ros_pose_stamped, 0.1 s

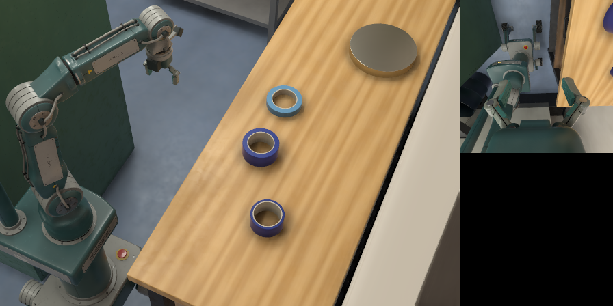R 343 -184 250, 0 0 -100, 0 -100 0, 70. Base. Camera -642 -836 1570, 52 24 -82, 42 -91 1
pose: {position: {x: 0.3425, y: -0.1838, z: 0.2498}, orientation: {x: 1.000, y: 0.000, z: 0.000, w: 0.001}}
gripper: {position: 0.0698}
base: {forward: 0.0000, left: 0.0000, turn_left: 0.000}

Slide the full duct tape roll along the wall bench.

pose: {position: {x: 0.3424, y: -0.1834, z: 0.2499}, orientation: {x: 1.000, y: 0.000, z: 0.001, w: 0.000}}
base: {forward: 0.0379, left: 0.0006, turn_left: 0.000}
